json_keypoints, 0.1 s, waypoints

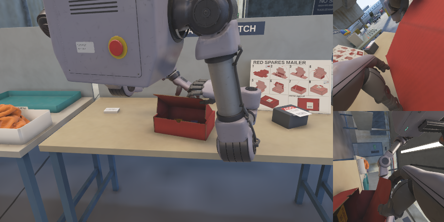R 402 -81 198, 44 79 -42, -52 61 60, 55, tips 17 11 124, 24 82 125, 5 81 125, -14 82 122, -35 82 109. L 568 22 107, 0 -1 -100, -7 100 -1, 96, tips 15 9 124, 25 -100 126, 5 -103 126, -16 -104 122, -39 -100 104. Base. Camera -523 -352 520, 85 38 -37, 39 -92 -4
{"right": {"points": [348.7, -175.6, 249.1, 421.5, -104.0, 175.7, 382.6, -57.8, 220.9], "thumb": [16.8, 11.4, 123.9], "index": [23.7, 82.1, 125.2], "middle": [5.0, 81.4, 124.8], "ring": [-13.9, 81.7, 122.0], "little": [-35.3, 81.7, 109.4]}, "left": {"points": [568.7, 23.8, 227.3, 564.3, 79.9, 106.5, 572.6, -35.8, 108.1], "thumb": [14.9, 9.3, 123.9], "index": [25.4, -100.4, 126.1], "middle": [5.0, -103.3, 125.5], "ring": [-15.9, -103.6, 121.8], "little": [-39.3, -100.0, 104.3]}, "base": [0.0, 0.0, 0.000]}

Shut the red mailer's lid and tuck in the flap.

{"right": {"points": [335.9, -175.5, 225.6, 422.6, -103.2, 170.8, 375.3, -58.2, 204.9], "thumb": [14.8, 11.7, 124.8], "index": [23.6, 81.1, 125.2], "middle": [5.0, 81.5, 124.7], "ring": [-13.6, 81.6, 122.0], "little": [-35.0, 81.2, 109.3]}, "left": {"points": [569.9, 23.3, 215.9, 565.8, 79.5, 95.1, 574.2, -36.2, 96.7], "thumb": [15.0, 7.9, 124.4], "index": [25.4, -103.0, 125.1], "middle": [5.0, -102.5, 125.4], "ring": [-16.2, -103.8, 121.8], "little": [-39.3, -100.1, 104.4]}, "base": [-0.3, -0.1, 0.001]}
